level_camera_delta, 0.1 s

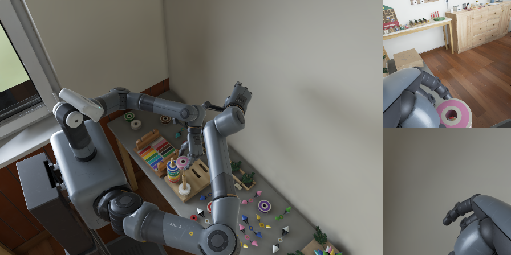R 142 865 825, -10 79 60, 58 -45 68, 48, tips 17 2 124, 27 90 125, 6 44 75, -13 41 66. L -39 1216 775, -44 87 -22, -45 0 89, 35, tips 17 -10 124, 26 -79 125, 6 -45 63, -14 -43 56. Camera 1479, 0 78 62, 100 1 0

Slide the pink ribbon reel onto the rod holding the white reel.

R500500500500500500501t500500500i500500500m500501499r500500500 L503511485500511500485t503479498i498520496m500500500r500500500
